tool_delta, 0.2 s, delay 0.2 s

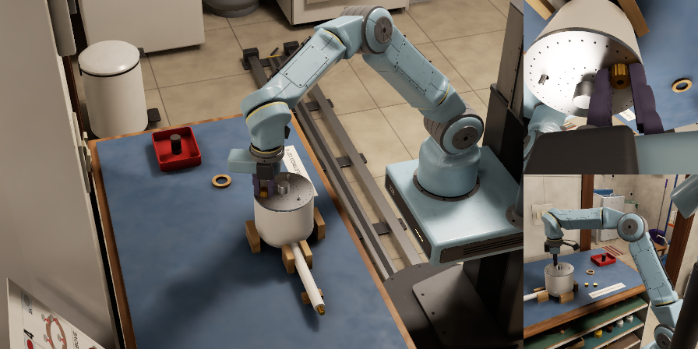R -21 1138 1372, 0 100 0, -99 0 14, 16. Camera 2172, -2 62 78, 100 3 0

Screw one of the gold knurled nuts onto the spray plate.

R506502499500500599484
